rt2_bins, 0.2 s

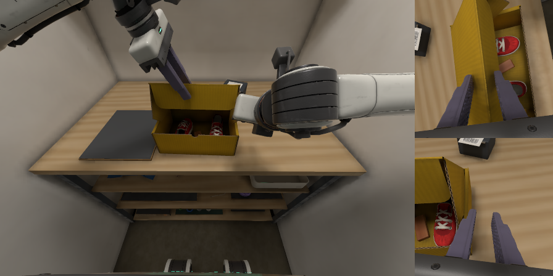R 481 -126 1000, 72 -7 -69, -19 -98 -10, 26. L 531 67 1071, 26 -35 -90, -96 1 -29, 35. Base. Camera 149 0 1264, 69 1 -72, 1 -100 0

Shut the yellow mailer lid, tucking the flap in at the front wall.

0 150 123 136 161 156 99 203 120 129 118 128 109 128 186 128 128 128
